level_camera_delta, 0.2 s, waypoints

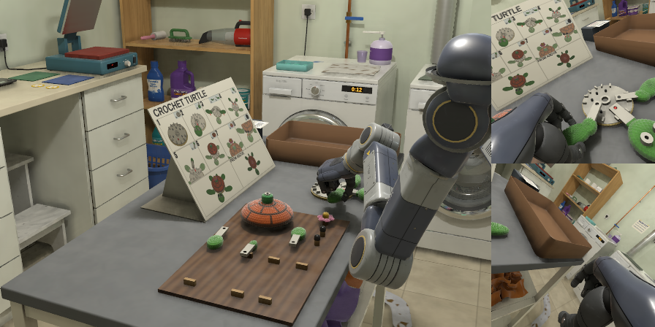R 518 552 1439, -9 94 33, -26 -34 90, 27, tips 15 18 124, 15 75 125, 6 44 74, -10 40 66, -21 39 60. L 228 554 1277, 12 95 29, 81 8 -59, 15, tips 15 -27 124, 15 -69 125, 6 -45 63, -10 -43 56, -22 -42 51. Base. Camera 597, 0 35 94, 100 0 0

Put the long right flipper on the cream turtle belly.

R500500500500500500499t500500500i500501500m500500500r500500500l500500500 L501511502500500499485t503481494i503519495m500500500r500501500l501501501 B500500500
